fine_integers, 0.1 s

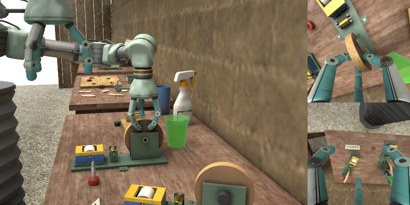R 445 -55 340, 0 0 -100, -2 100 0, 125, tips 0 -71 147, 61 35 147, -61 35 147. L 530 294 124, 2 -3 -100, -46 89 -4, 26, tips 0 21 147, 18 -12 147, -18 -11 148. Base. Camera 826 -623 420, -27 94 -23, 96 28 0
44512,-5505,34048,349,-31379,46,12466,0,-7056,14685,6087,3503,14706,-6086,3501,14707,53010,29430,12372,-7343,30426,-542,2582,0,2060,14726,1754,-1167,14705,-1776,-1131,14752,0,0,0

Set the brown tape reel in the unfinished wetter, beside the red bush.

44480,-1056,27785,1040,-31359,0,10868,0,-6456,14682,5143,3007,14704,-5142,3005,14705,53047,29446,12891,-7345,30434,-547,3112,0,2304,14627,2107,-1319,14654,-2128,-1284,14701,-3,7,3
